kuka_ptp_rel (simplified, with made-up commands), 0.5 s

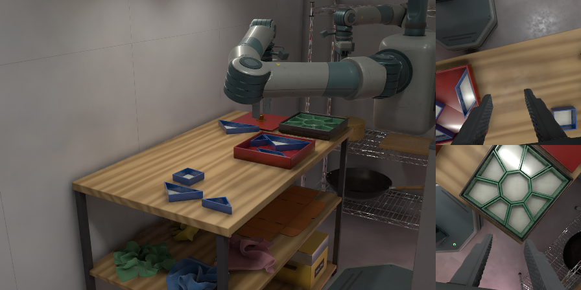R joints 125 65 -109 133 -71 89 32, 422 -320 227, 0 0 -100, 55 -84 0, 52. L joints 96 65 -74 134 -73 104 -109, 418 319 228, 0 0 -100, 0 100 0, 53. Torso joints 633. Base. Camera -383 1608 637, 57 -75 -33, -80 -60 -1

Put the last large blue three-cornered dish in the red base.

R: PTP_REL {A1 -0.04, A2 -0.04, A3 -0.02, A4 -0.06, A5 -0.01, A6 -0.02, A7 -0.03}
L: PTP_REL {A1 -0.01, A2 0.05, A3 0.01, A4 -0.02, A5 0.01, A6 0.01, A7 -0.07}
SET_base({forward 7.0, left -15.6, turn_left 4.71})
